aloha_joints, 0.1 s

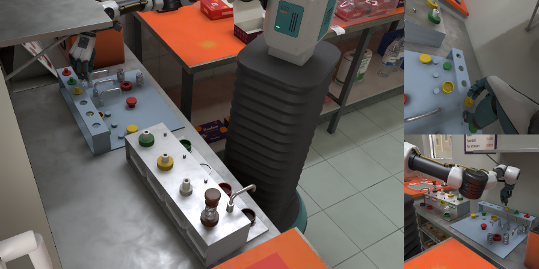R joints 9 69 81 82 -63 -34, 439 -592 971, -1 -10 -100, 93 37 -4, 33, tips 15 23 124, 24 71 125, 7 70 125, -10 40 66, -21 39 60. Torso joints 395. Base. Camera 1298 416 1834, -65 -37 -67, -55 83 7
[0.154, 1.205, 1.421, 1.434, -1.098, -0.598, 0.34, 0.015, 0.023, 0.124, 0.024, 0.071, 0.125, 0.007, 0.070, 0.125, -0.010, 0.040, 0.066, -0.021, 0.039, 0.060, 0.395, 0.000, 0.000, 0.000]

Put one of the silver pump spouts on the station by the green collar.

[0.217, 1.204, 1.282, 1.549, -1.205, -0.909, 0.35, 0.015, 0.023, 0.124, 0.024, 0.071, 0.125, 0.007, 0.071, 0.125, -0.010, 0.040, 0.066, -0.021, 0.039, 0.060, 0.395, 0.000, 0.000, 0.000]
